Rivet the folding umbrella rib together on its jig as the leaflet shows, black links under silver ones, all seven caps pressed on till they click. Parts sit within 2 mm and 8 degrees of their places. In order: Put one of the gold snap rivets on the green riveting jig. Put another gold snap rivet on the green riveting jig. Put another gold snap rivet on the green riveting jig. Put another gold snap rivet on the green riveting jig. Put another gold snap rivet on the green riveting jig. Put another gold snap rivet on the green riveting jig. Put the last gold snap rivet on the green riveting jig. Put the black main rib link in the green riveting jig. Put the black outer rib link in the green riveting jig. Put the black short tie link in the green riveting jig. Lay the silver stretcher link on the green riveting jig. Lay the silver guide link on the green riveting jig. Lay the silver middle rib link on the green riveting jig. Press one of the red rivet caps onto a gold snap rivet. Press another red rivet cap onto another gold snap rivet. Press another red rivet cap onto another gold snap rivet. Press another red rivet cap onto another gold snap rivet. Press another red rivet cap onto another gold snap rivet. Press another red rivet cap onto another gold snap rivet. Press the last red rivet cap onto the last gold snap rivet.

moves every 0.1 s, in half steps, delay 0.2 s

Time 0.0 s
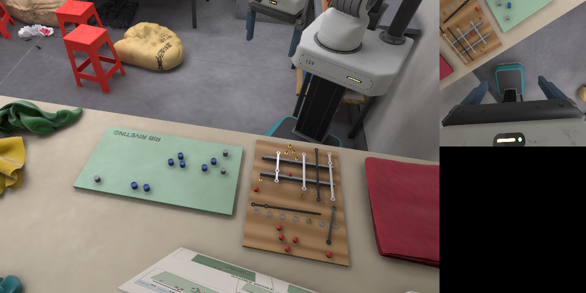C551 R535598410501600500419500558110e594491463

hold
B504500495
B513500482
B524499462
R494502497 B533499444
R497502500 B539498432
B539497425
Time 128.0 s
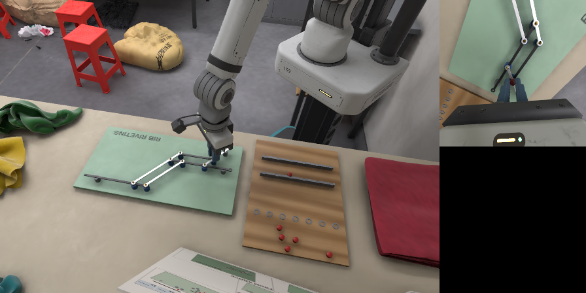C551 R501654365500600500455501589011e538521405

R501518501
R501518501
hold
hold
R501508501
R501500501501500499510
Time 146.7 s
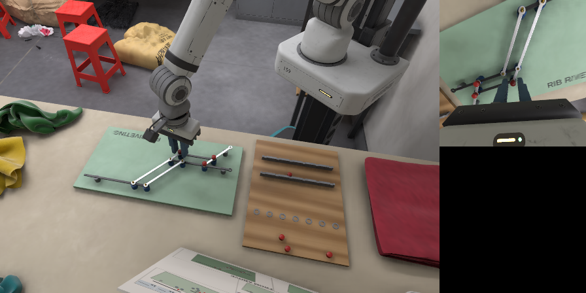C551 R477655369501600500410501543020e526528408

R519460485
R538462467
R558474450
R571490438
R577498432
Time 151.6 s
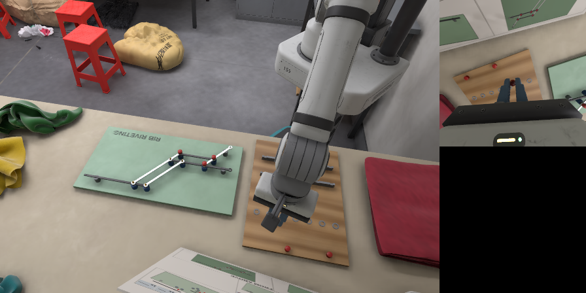C551 R529646321501600500410501543011e556527386

R424500561
R424500561
R424500561
R424500561
R424498561
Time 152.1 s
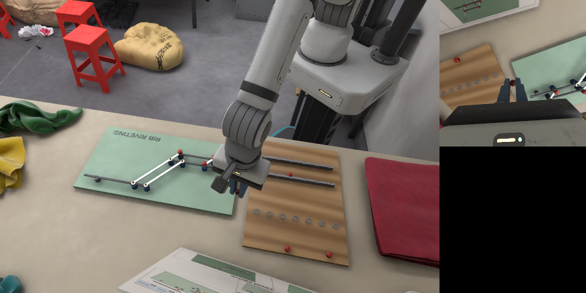C551 R509646338501600500410501543011e546524394

R424498561
R426500559
R427502558
R431504556500500503500
R444508546
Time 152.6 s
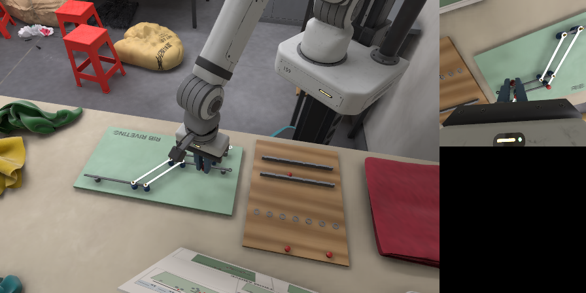C551 R489646354501600500410501543011e535524403

R460512534
R478512518
R492510506
hold
hold
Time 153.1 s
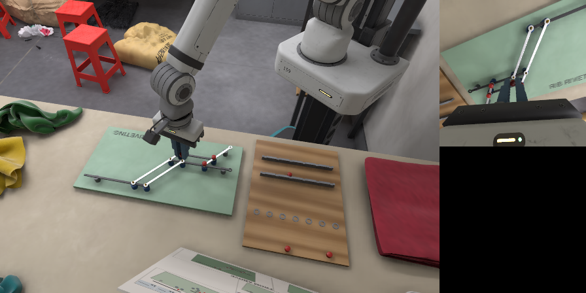C551 R479649362500600500410500543011e530526406

R499500501
hold
hold
hold
R501512501
R501524501500500497500
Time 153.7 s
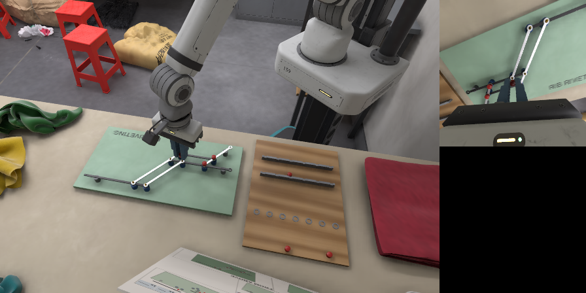C551 R479649362500600500410500543011e529527406

R500526500
R499520499
R500514500
R501514501
R501516501
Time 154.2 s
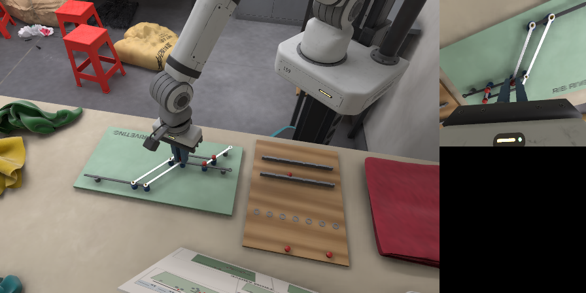C551 R479654362501600500410501543011e527530405

R501520501
hold
hold
hold
R501508501
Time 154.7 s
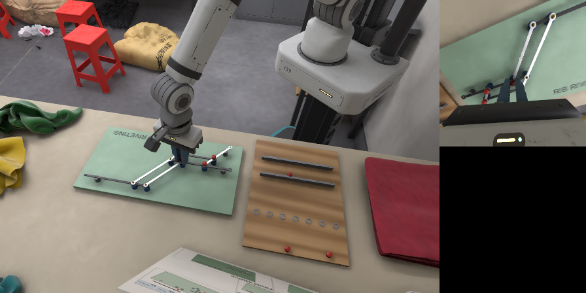C551 R479655362501600500410501543011e527530405

R501502501500500500510
R501500501500500500509
hold
R500498500
hold
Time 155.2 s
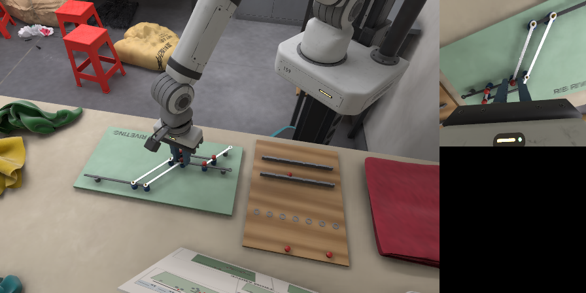C551 R479655362501600500410501543020e527530405

hold
R500484500
R503468497
R519460485
R538462467500496500500
R559474448500494500500
R573488436500492500500
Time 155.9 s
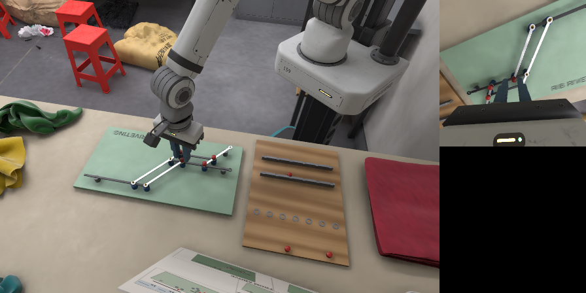C551 R482648360501600499410501543020e532525405

R578498433500492500500
R580500432500492500500
R578500431500492500500
R578500431500492500500
R580500432500492500500
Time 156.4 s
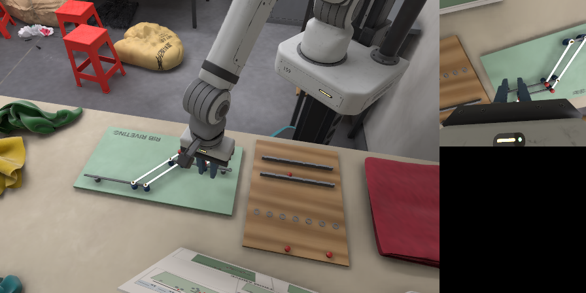C551 R501646342500600500407500536020e543524396

R578500433499492499500
R578500433499490499500
R580500432500490500500
R578500431500492500500
R577500432500492500500
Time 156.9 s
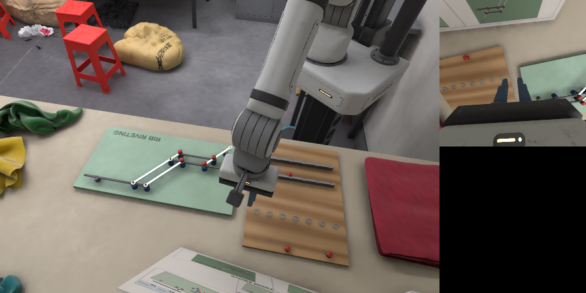C551 R525646322500600500404500528020e554528386

R571508438499492499500
R564520445499492499500
R544532462500494500500
R525540479500494500500
R510532493
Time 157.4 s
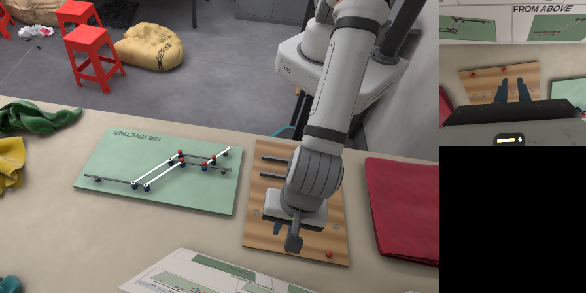C551 R541649307500600500402500521020e563535377

R501516499497498500500
hold
R500500500
hold
hold
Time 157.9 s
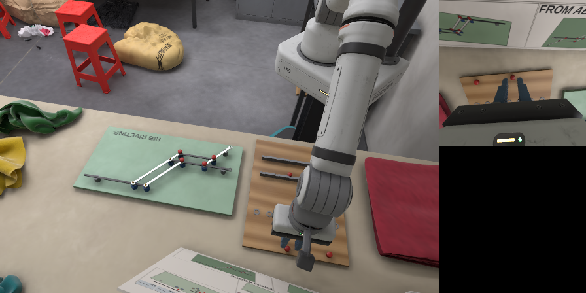C551 R543655305500600500402500519020e563538375

hold
R500514500501500499500
R500530500
R500530500
R500520500
R501510501
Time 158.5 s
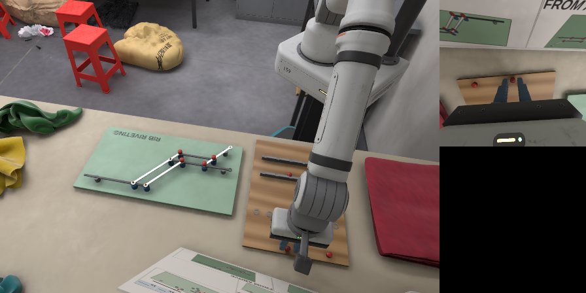C551 R543659305501600500402500519020e563541373

R500506500
hold
hold
R501500501500500500480
hold
R500498500
